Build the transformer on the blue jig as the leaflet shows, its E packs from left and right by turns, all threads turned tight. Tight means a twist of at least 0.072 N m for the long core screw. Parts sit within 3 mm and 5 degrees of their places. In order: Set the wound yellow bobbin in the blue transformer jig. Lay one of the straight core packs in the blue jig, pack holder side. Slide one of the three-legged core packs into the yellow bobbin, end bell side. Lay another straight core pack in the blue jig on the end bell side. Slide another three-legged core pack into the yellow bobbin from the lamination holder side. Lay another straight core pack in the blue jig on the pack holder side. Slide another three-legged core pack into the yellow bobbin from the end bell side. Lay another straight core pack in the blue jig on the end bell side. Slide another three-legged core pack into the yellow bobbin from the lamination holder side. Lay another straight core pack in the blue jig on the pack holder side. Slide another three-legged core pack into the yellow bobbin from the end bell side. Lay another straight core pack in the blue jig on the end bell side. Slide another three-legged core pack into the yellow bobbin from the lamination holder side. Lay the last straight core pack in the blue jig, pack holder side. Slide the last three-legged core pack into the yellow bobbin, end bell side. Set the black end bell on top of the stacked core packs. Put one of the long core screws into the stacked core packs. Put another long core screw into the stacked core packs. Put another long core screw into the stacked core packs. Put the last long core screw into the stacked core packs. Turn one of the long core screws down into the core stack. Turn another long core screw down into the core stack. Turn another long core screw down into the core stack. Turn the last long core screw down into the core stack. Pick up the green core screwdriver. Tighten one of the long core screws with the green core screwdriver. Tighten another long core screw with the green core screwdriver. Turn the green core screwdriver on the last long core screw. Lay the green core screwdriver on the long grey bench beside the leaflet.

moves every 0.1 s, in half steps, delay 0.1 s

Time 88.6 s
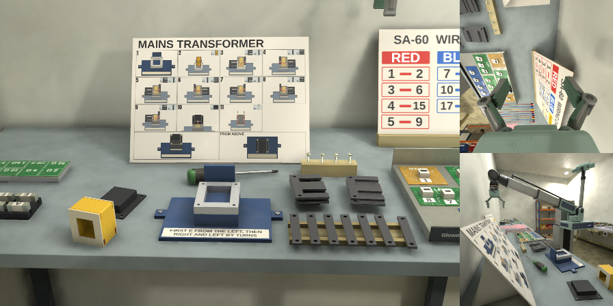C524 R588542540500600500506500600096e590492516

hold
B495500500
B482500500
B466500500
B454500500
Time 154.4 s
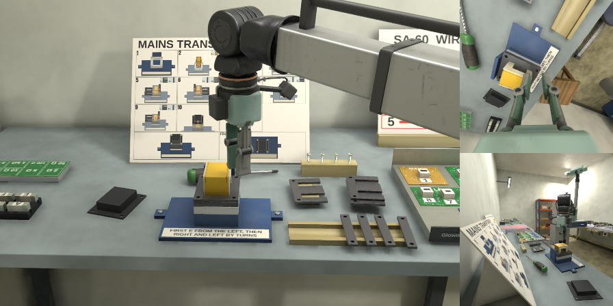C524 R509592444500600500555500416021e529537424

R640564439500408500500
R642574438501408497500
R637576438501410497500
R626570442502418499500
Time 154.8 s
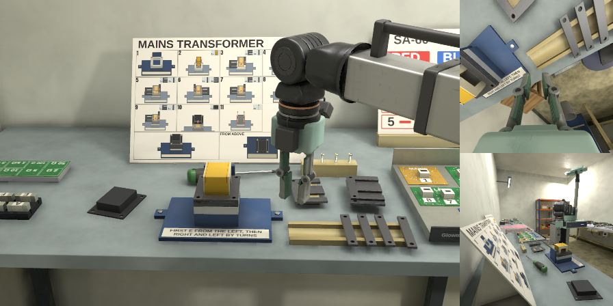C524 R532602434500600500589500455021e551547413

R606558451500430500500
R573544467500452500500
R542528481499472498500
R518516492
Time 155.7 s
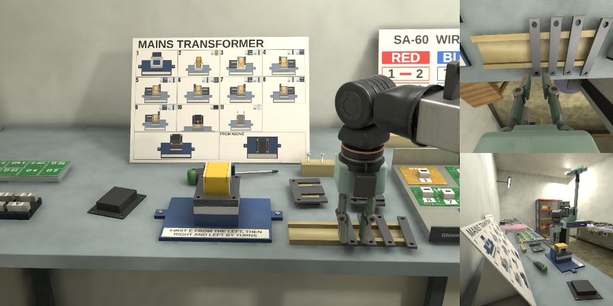C524 R550613425500600500600500494021e565555405

R500504500
R500510500
R500514500
R500518500
R500516500
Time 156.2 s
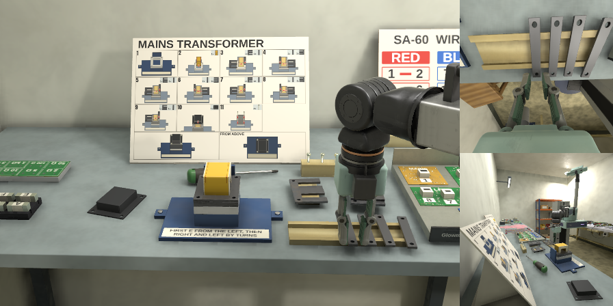C524 R550615425500600500600500494021e565556405

hold
hold
hold
R500500500500500500478
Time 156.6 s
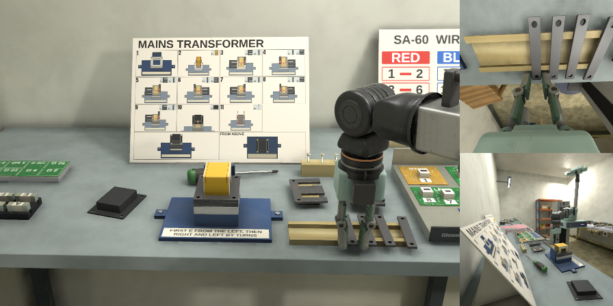C524 R550616425500600500600500494021e565557405

hold
hold
hold
hold
hold
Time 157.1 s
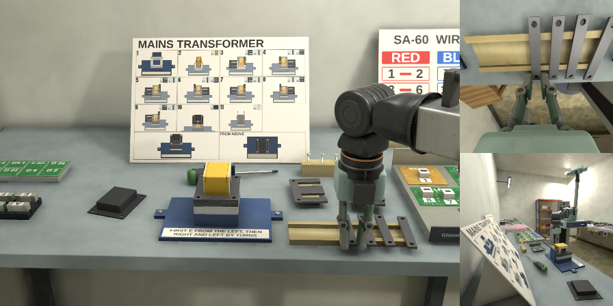C524 R550616425500600500600500494015e565557405

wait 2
R484492504
R463484511
R426468520
R396452530
R373432535
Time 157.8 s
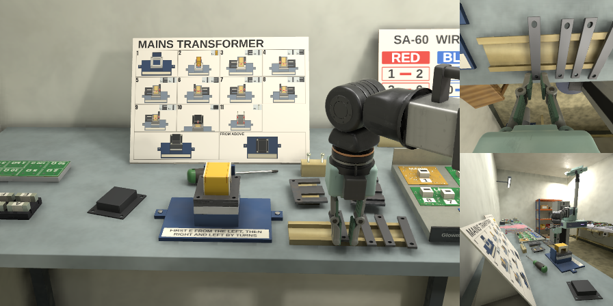C524 R545614427500600500600500494015e560556407

R362416539
R357408540
R356408538
R357418540
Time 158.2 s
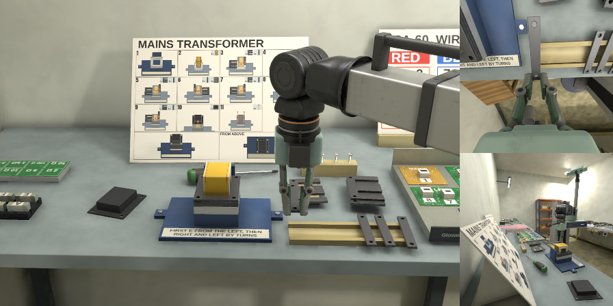C524 R520599434500600500600500494015e534542417

R357432540
R359456539
R365478537
R390508528
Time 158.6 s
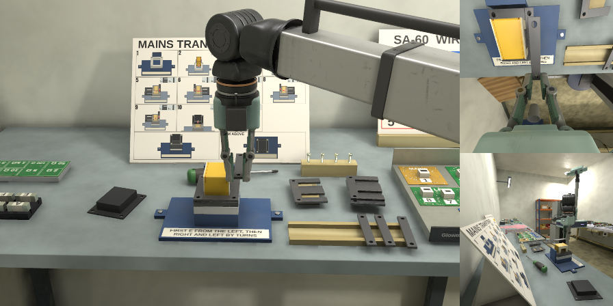C524 R497589440500600500600500494015e512534424

R420534521
R454554512
R478562505
R494556501
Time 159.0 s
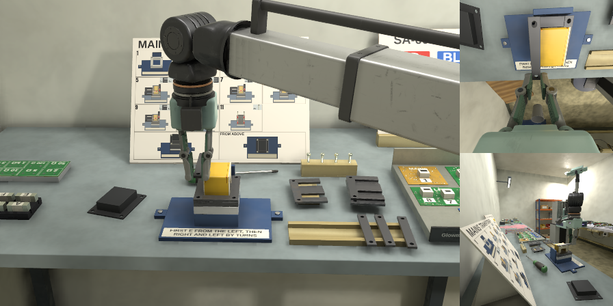C524 R484594444500600500600500494015e502540427

R500542500
R500524500
hold
hold
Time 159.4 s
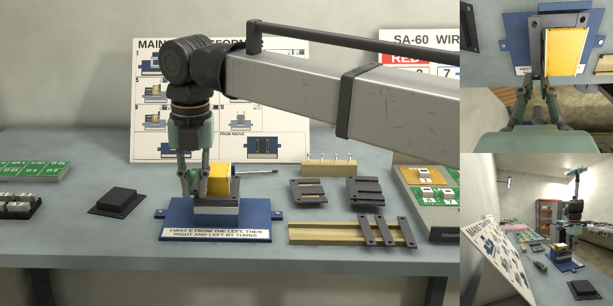C524 R483601444500600500600500494015e502545427

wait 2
R505502502
R509506504
R507508505
R505506504
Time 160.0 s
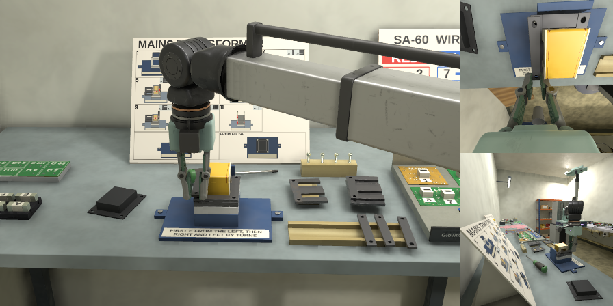C524 R484602444500600500600500494015e503546428

R501504502
R500504500
hold
hold
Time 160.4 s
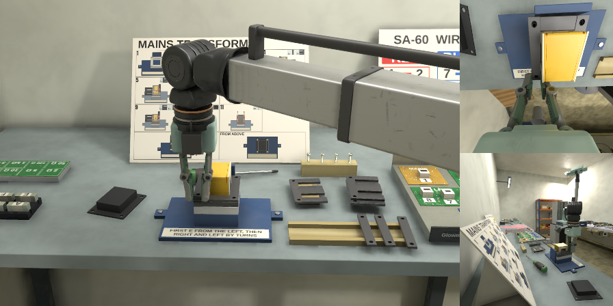C524 R485603445500600500600500494015e503546428

R500500500
hold
hold
R500500500500500500510
R500500500500500500506
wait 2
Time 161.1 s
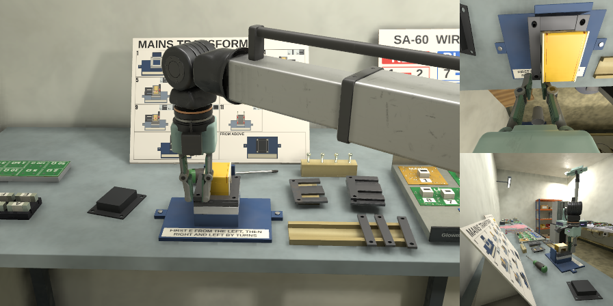C524 R485603444500600500600500494021e503546428

hold
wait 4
R500464500
R503430501500502500514
R519418501500512500500
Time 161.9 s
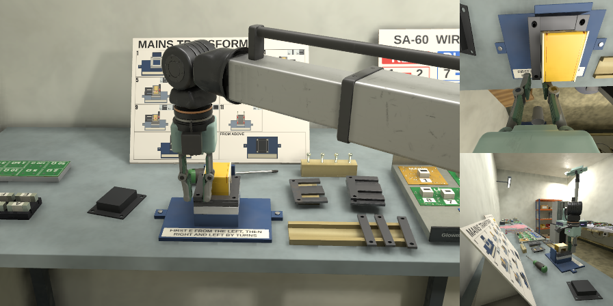C524 R485602445500600500600500494021e503545428

R543432504500526500500
R578460510500552500500
R608482518500574500500
R627504531500590500500
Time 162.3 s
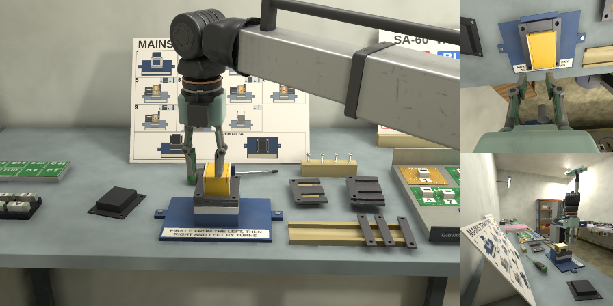C524 R490590445500600500598500481035e509535428

R632520541500596500500
R630540554500598500500
R624556564500600500500
R618574577500600500500
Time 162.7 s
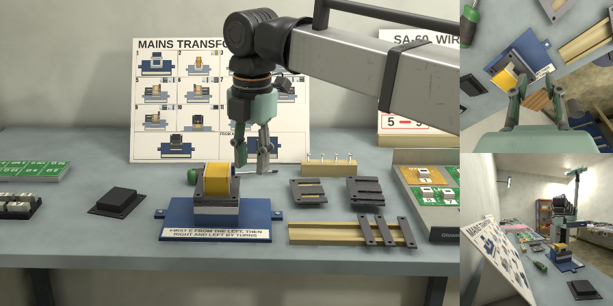C524 R511593451500600500575500434035e528537433

R611584585499600498500
R599582589499594498500
R584572586499582498500
R558554564502558499500
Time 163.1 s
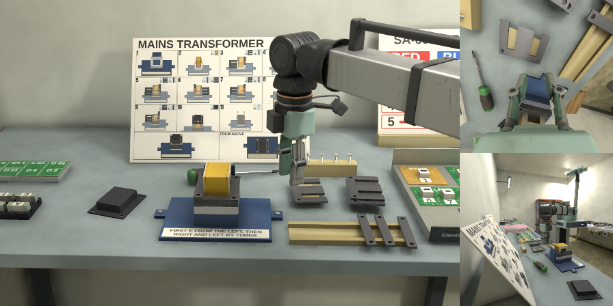C524 R532607467500600499522499402035e547551448

R535536538502534499500
R514520517502516499500
hold
hold
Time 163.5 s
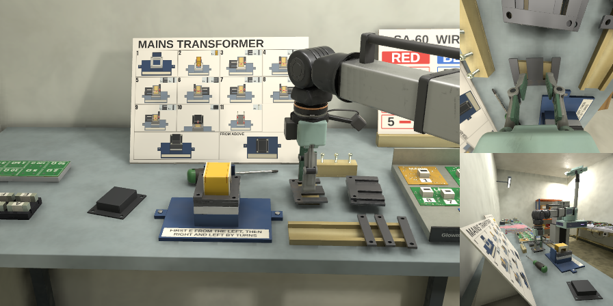C524 R538613473500600500501500400035e551555452

hold
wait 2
R500506500
R502512499
R502518499
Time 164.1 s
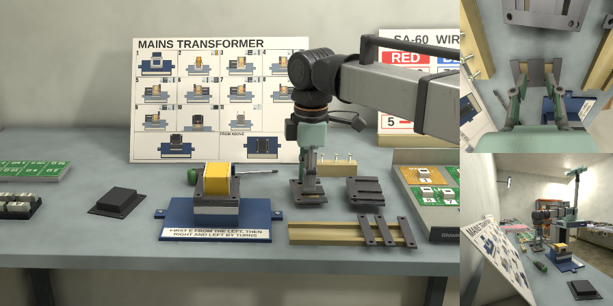C524 R538613473500600500501500400035e550555452

R500516500
R500512500
hold
hold
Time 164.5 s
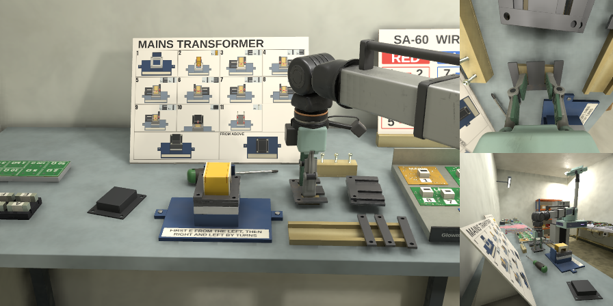C524 R538616473500600500501500400035e551558452

R500500500500500500465
hold
hold
hold
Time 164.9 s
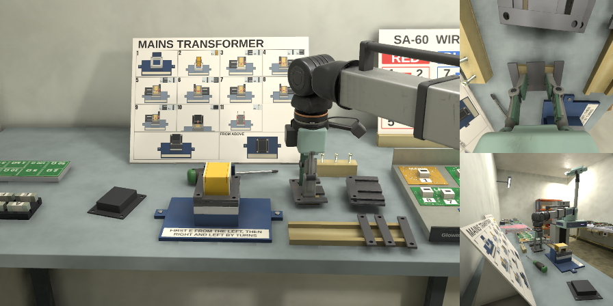C524 R538616473500600500501500400031e551558452

hold
hold
R498498496500492500500
R496496493500482500500
R491490487500464500500
